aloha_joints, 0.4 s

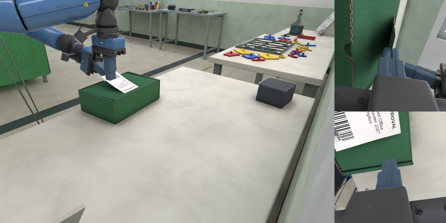R joints -16 6 95 0 -102 -31, 459 -102 150, 0 0 -100, 74 -67 -1, 0. L joints -18 -16 85 90 -23 -8, 444 8 119, 70 -64 -33, 25 -22 94, 0. Torso joints 817. Base. Camera 509 -843 408, 16 87 -47, 99 -16 4
[-0.310, -0.279, 1.482, 1.567, -0.403, -0.145, 0.00, -0.288, 0.111, 1.666, 0.006, -1.779, -0.546, 0.00, 0.817, 0.000, 0.000, 0.000]

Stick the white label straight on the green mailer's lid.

[-0.303, -0.264, 1.396, 1.708, -0.411, -0.310, 0.00, -0.333, 0.207, 1.483, 0.006, -1.690, -0.501, 0.00, 0.817, 0.000, 0.000, 0.000]
